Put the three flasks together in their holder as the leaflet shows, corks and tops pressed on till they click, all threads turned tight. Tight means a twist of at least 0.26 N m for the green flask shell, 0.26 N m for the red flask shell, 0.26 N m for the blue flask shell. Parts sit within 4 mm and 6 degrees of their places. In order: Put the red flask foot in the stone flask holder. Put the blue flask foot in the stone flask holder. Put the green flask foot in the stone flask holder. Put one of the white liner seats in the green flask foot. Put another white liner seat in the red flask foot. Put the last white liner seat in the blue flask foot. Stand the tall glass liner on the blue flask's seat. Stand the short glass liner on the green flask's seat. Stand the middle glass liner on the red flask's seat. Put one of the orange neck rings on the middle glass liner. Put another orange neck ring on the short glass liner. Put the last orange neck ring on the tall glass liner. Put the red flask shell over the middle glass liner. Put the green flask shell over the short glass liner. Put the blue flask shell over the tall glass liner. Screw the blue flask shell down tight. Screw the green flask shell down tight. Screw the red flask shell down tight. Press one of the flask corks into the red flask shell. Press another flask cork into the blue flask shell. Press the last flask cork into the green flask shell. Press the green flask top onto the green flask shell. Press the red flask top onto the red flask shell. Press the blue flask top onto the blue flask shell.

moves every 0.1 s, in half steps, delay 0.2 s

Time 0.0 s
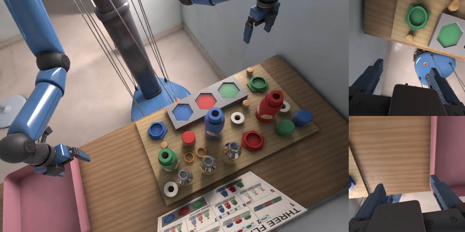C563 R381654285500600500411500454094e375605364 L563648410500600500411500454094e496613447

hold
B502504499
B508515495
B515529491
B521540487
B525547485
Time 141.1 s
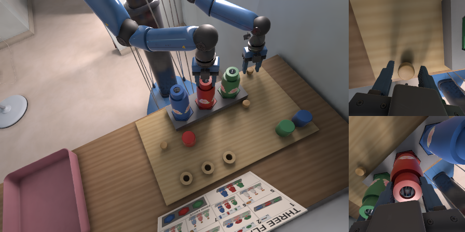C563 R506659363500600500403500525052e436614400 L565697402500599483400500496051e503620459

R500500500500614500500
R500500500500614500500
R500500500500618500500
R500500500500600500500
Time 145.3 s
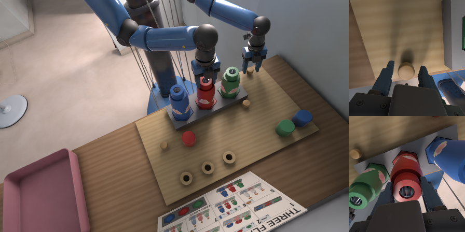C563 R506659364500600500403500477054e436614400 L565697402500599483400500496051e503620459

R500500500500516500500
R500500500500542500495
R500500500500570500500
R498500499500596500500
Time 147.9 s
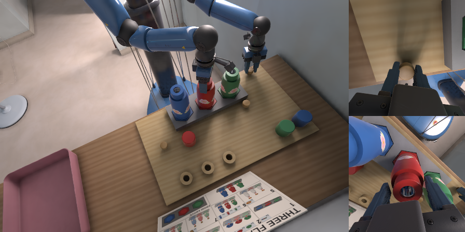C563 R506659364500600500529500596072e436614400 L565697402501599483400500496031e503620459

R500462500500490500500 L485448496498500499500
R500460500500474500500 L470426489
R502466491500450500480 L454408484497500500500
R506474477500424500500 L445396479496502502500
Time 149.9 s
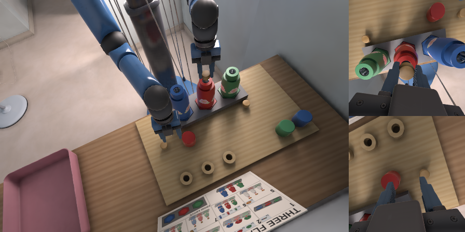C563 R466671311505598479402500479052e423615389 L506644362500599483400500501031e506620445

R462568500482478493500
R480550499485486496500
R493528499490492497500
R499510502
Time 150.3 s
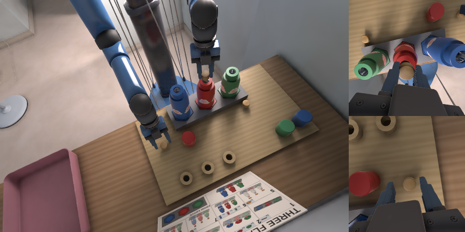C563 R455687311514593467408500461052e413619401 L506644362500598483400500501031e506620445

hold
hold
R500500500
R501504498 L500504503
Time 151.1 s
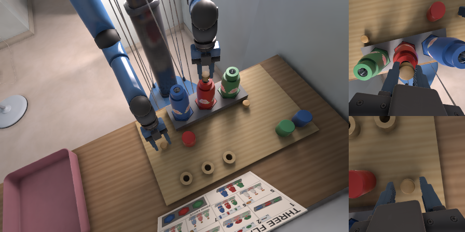C563 R455691310516592464409500458052e412619402 L506645362500599483400500501031e506620446

R499518502 L500518500
R500510500 L500514500
R500504500 L500516500
L498518499
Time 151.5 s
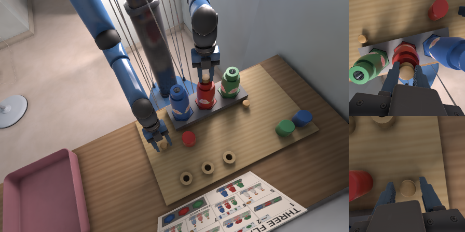C563 R455696310516592464409500458052e413619401 L506651363500599483400500501031e506620448

R500500500 L500526500
L500530500
L501534498
L501536498
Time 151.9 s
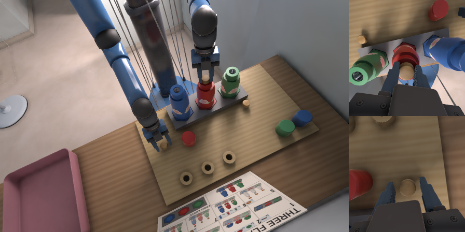C563 R455696311516592464409500458052e413619401 L506651362500598482400500501031e506620448

hold
L500528500
L502518501
L500506503
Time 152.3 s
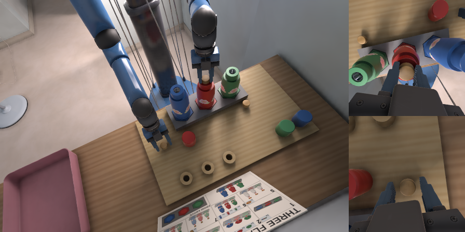C563 R455696311516592464409500458052e413619401 L506652362500598481400500501031e506620448

L500492503
L499486502
hold
hold
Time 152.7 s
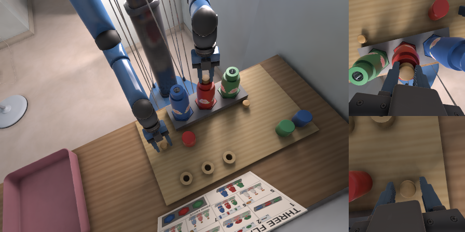C563 R455696310516592464409500459052e413619401 L506651363500598483400500501031e506620448

hold
hold
L500498500502500501500
hold
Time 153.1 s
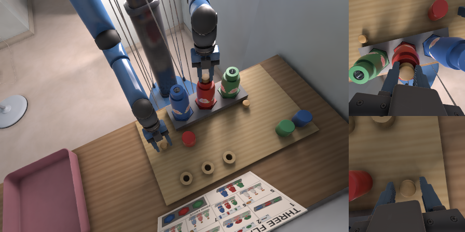C563 R455696310516592464409500459052e413619401 L506650363500598482400500501031e506620448

hold
hold
L499502502
L499506502500500500540
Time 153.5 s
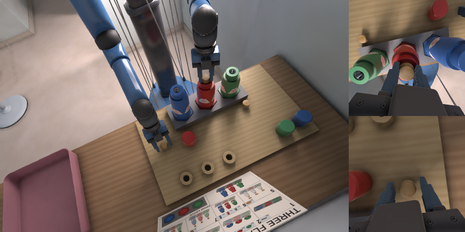C563 R455696310516592464409500458052e413619401 L506650362500599483400500501031e506620447

L500504503500500500540
L500500503500500500540
L500500500500500500533
hold
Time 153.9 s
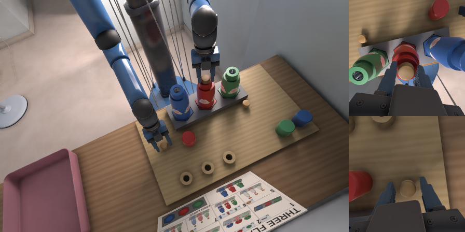C563 R455696310516592464409500458052e413619401 L506651363500599483400500501047e506620448

L500500500
hold
L500508500500492500500
L500518500500482500500
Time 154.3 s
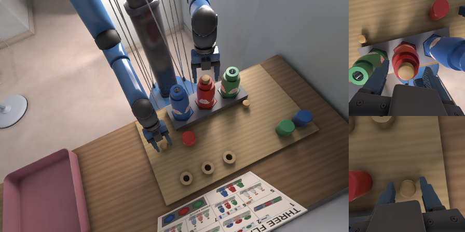C563 R455696310516592464409500458052e413619401 L506651363500599483400500501071e506620448

L502524501500476500500
L502526501500474500500
L502522501500478500500
L500516500500484500500
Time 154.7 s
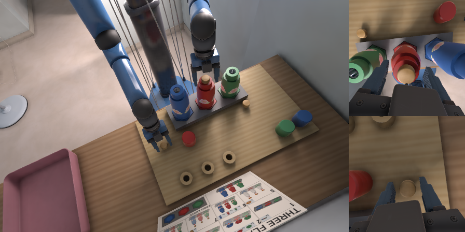C563 R455696310516592464409500458052e413619401 L506655363502599483401500489072e506620449

L500510500500490500500
L500506500500494500500
L500502500500496500500
hold
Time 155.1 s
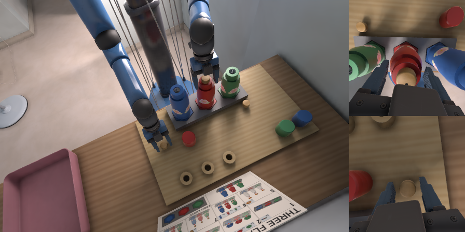C563 R455696310516592464409500458052e413619401 L506659363504599484403500476072e505620450

L500500500
hold
L500500500500500500472
hold
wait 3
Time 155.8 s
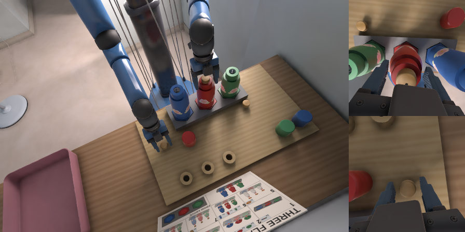C563 R455696310516592464409500458052e413619401 L506659363504599484403500475072e505620450

hold
L500500500500502500500
L500500500500512500500
L499500502500524500500
L497500500500542500500
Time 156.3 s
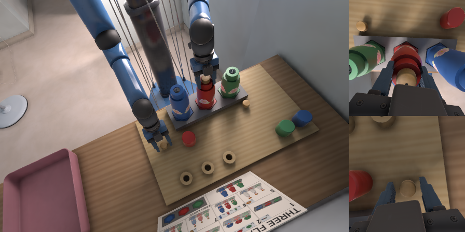C563 R455696310516592464409500458052e413619401 L506659363504599484403500475052e505620450

L497500500500554500500
L497498500500558500500
L497498503500560500500
L497500500500550500500
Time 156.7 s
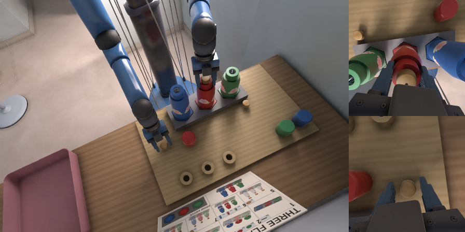C563 R455696310516592464409500458052e413619401 L506659362501599483400500493052e506620450

L499500502500536500500
L499500502500520500500
hold
L499500502500508500504
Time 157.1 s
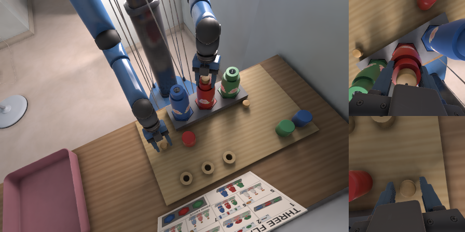C563 R455696310516592464409500459052e413619401 L506659362495599484405500530051e506620449

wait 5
R500500500500498500466
hold
R500498500500500500500
hold
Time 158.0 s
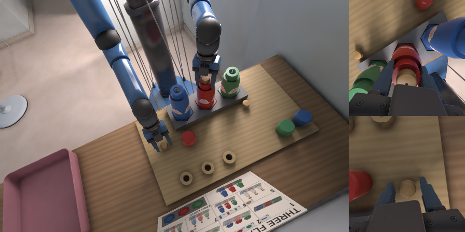C563 R455696310516592464409500458052e413619401 L505659362494599484405500532051e506620450

hold
hold
hold
hold
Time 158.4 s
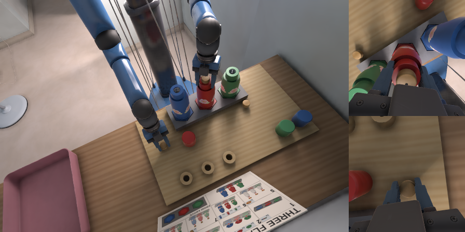C563 R455696310516592464409500458032e413619401 L505659362494599484405500532051e506620450

L500500503500506500521
hold
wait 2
L500498500
hold
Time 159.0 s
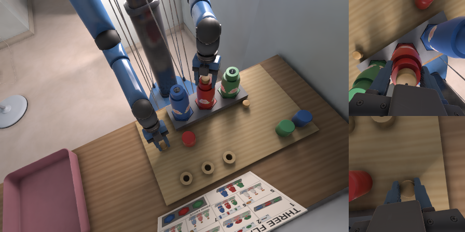C563 R455696310516592464409500458030e413619401 L505659363494599484405500533057e506620450

R500490503 L500488500
R502474504 L500472500
R508450512 L500454500
R518426525 L500440500
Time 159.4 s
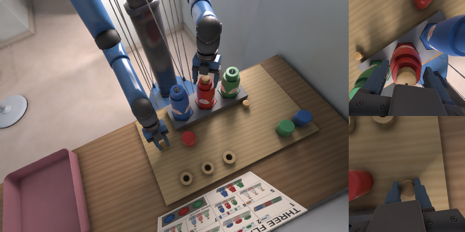C563 R455695311516592464409500458030e413619401 L505657363494599484406500535072e506620449

R525406533 L510440498500496500479
R529394541 L530452491496492502500
R532388544 L559472478496488502500
R530388545 L589496466500484500500
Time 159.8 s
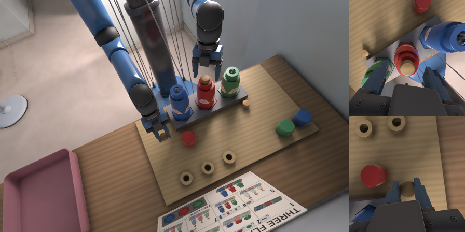C563 R459677316516592464409500458030e411620406 L507645362494598483406500533070e506620445

R532388546 L604524461504484498500
R532390549 L606552465508486496500
R530398555 L600574475510488498500
R531410564 L590590488510488498500
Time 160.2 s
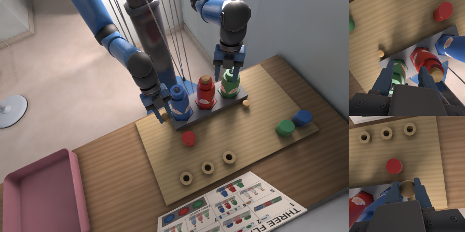C563 R466652327516592464409500458030e410620410 L526647355496599484403499522051e510618438

R534436569 L577602500507490498500
R536472573500498500500 L565610509503492497500
R532496565 L548612513503492497500
R526508547 L533606514503494497500
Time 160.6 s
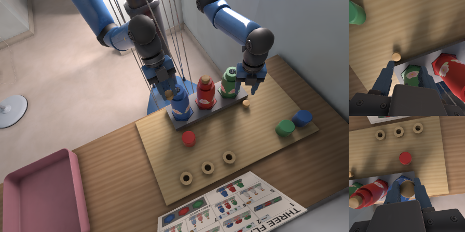C563 R473636341516592464409500458030e412620409 L545667353497599490401499514051e516616432

R517510527 L520588511501496498500
L508562506
L502536504
L500514503
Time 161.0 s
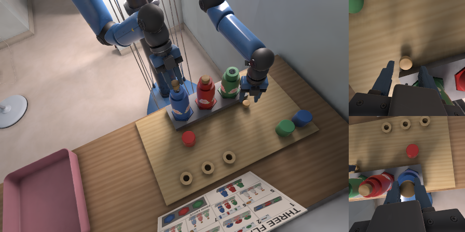C563 R478637350516592464410499457030e411620412 L552688355498600492401499510051e518616431

hold
L499500502
hold
R500504503 L499504502
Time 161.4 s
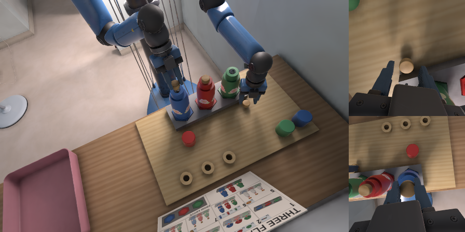C563 R478637349517592464410500457030e411620412 L552691356499600491401500510051e518616431

R500514503 L499512502500498500500
R500522503 L499520502
R499526502 L500522500500498500500
R499524502 L500520500
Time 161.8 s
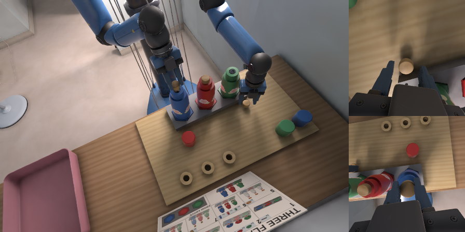C563 R478639350516592464410500457030e410620412 L552693356499600491400500510051e518616431

R500520500 L501516498
R501516498 L500510500
R501516498
R501518498
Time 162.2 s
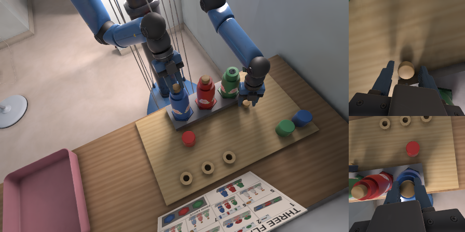C563 R478644350517592464410500457030e408620414 L552697356499600491400500509051e519615430

R500526497
R501532496
R501536496
R501536496
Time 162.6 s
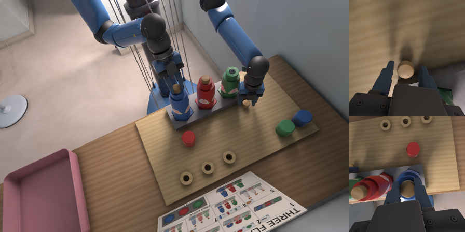C563 R478644350517591463410500457030e408620414 L552697356499600491400500509051e519615430

hold
R500528497
R498516499
R499506502
R499494502
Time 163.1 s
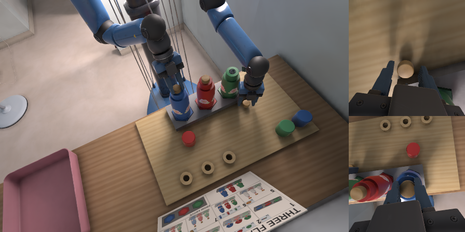C563 R478645350518591462410500457030e408620414 L551697356499600491400500509051e519615430

R499488502
R499488502
R499492504500500500500
hold
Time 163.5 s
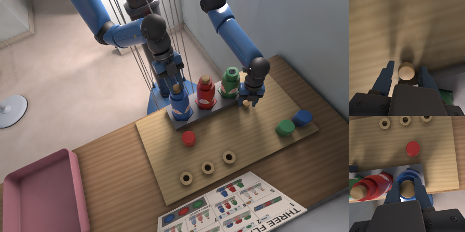C563 R478644350517592464410500457030e408621414 L552698356499600492400500509051e519615430

R499496502
hold
hold
hold
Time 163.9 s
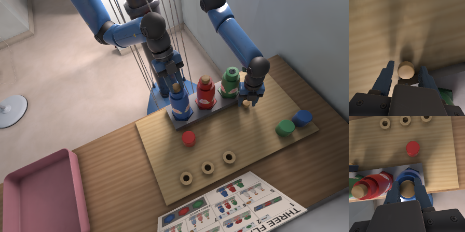C563 R478643350517592464410500457030e408620414 L552697356499600491400500509051e519615430

hold
R500502500 L500498500500500500467
R500506500500500500521
hold
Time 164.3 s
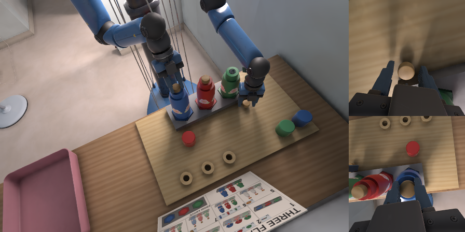C563 R478644350517592465410500457030e408620414 L552697356499600491400500509051e519615430

hold
hold
hold
hold
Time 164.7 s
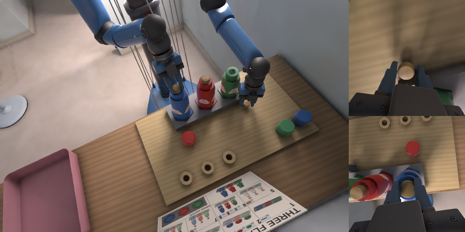C563 R478645350517592465410500457030e408620414 L552697356499600491400500509033e519615429

hold
hold
hold
hold
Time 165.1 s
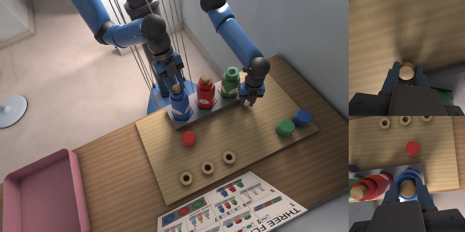C563 R478644350517592465410500457036e408620414 L552697356499600491400500509031e519615429

R499498502 L500498500
R499484502 L500484500500494500500
R501468498 L500464500500488500500
R508468481506500502500 L501436498498484499500
R514480460513500506500 L500414497498482499500
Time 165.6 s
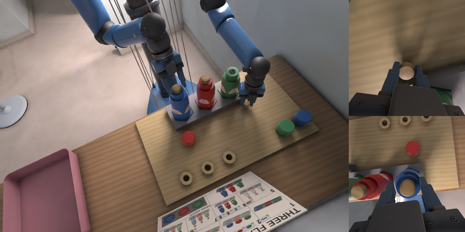C563 R478643350516592465410500457051e408620414 L552696356499600491400500507031e519615430

R522498435515500507500 L496398499497480500500
R527514422513500506500 L490386502497482500500
R523518434509500505500 L481386511497482500500
R514512457505500504500 L472390521496480502500
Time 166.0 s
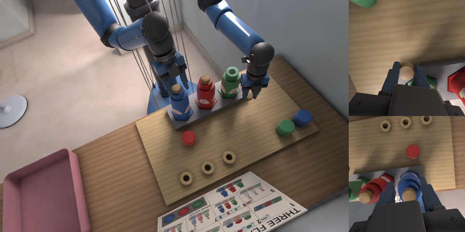C563 R481639342514595472410500457051e419619404 L552678355501599489400501494031e517617434

R505504481 L460404540497480500500
R500500497500500500500 L450426555500482500500
L447458565502484501500
R500498503 L452486566506484502500
